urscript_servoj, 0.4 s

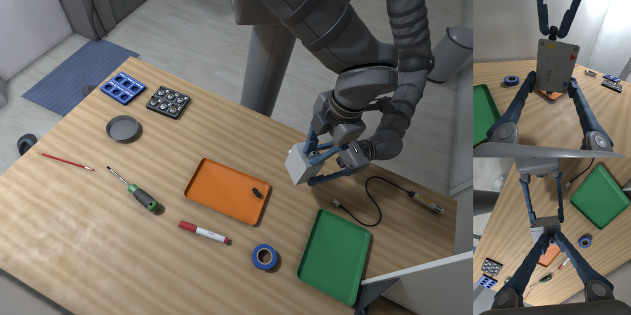R joints 123 11 -131 99 143 -66 161, 495 -30 982, -1 1 -100, 98 22 -1, 14. L joints 22 36 -48 96 -56 45 -109, 477 -8 883, 17 -98 -1, -98 -17 0, 69. Camera 791 -312 1517, -49 16 -86, 16 98 10
servoj([2.1500, 0.1874, -2.2796, 1.7241, 2.4880, -1.1596, 2.8071]) # right
rq_move(226) # right
servoj([0.3796, 0.6370, -0.8451, 1.6759, -0.9698, 0.7849, -1.9056]) # left
rq_move(114) # left

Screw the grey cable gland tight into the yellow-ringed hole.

servoj([2.1503, 0.1881, -2.2798, 1.7245, 2.4878, -1.1598, 2.8098]) # right
rq_move(204) # right
servoj([0.3753, 0.6355, -0.8403, 1.6745, -0.9666, 0.7891, -1.9157]) # left
rq_move(134) # left
